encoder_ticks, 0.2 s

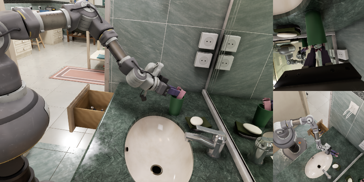R joints -18 79 -52 99 -5 -49 57, 688 -223 303, 87 -30 -39, 32 95 0, 22. Torso joints 217. Camera 44 -680 677, 59 67 -45, 78 -62 9
1840,2943,1460,3170,1990,1491,2699,22,217

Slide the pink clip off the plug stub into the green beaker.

1841,2951,1464,3166,1999,1489,2696,19,218
